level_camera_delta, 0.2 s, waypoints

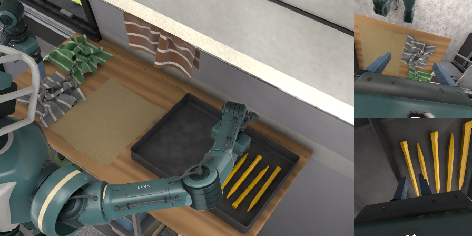R 160 1239 855, 0 100 0, 78 0 -63, 30. L -451 1047 1052, 0 100 0, -80 0 60, 110. Base. Camera 1290, 0 78 63, 100 0 0

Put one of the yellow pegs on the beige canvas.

R500512500 L500499501500500500500 B500500500
